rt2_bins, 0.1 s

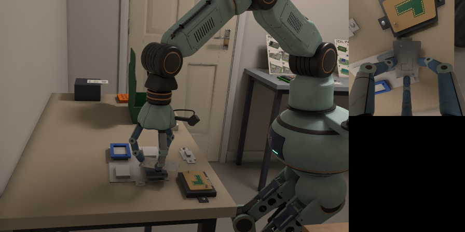R 494 342 59, 1 0 -100, 66 75 1, 49, tips 0 -32 146, 29 17 147, -28 16 146. Camera 519 1129 439, -8 -95 -32, -100 6 8

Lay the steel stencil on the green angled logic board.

0 118 132 128 129 127 172 195 128 128 128 128 128 128 128 128 128
